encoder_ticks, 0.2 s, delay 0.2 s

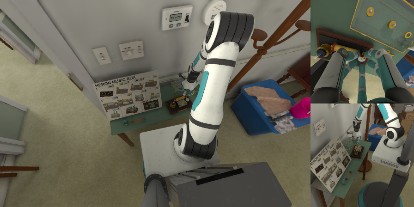R joints 24 38 116 0 26 93, 479 -188 107, -1 0 -100, -44 -90 0, 29, tips 0 -23 147, 21 -7 146, 13 18 146, -13 18 147, -21 -7 147. Torso joints 767. Camera 5 172 915, 46 -10 -88, -21 -98 0
2323,2484,3369,2043,2341,3102,29,0,-23,147,21,-7,146,13,18,146,-13,18,147,-21,-7,147,767

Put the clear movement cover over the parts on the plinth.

2305,2555,3180,2048,2459,2828,29,0,-22,147,21,-7,147,13,18,146,-13,18,147,-22,-7,147,767
